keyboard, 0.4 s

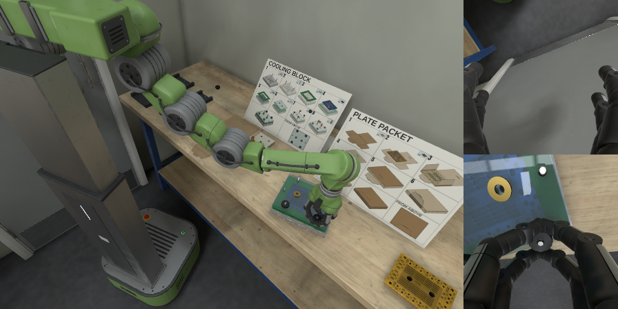R 279 762 464, 0 100 0, 65 0 -76, 0, tips 20 -2 144, 18 4 146, -18 2 145, -18 -3 145. L -846 840 1010, 0 100 0, -93 0 -36, 126, tips 18 74 147, 18 -74 147, -18 -74 147, -18 74 147. Base. Camera 832, 0 71 70, 100 0 0

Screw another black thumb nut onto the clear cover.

R> r1 q49 z27 thumb 0 -13 3 index 0 17 3 middle 0 17 4 ring 0 -16 4
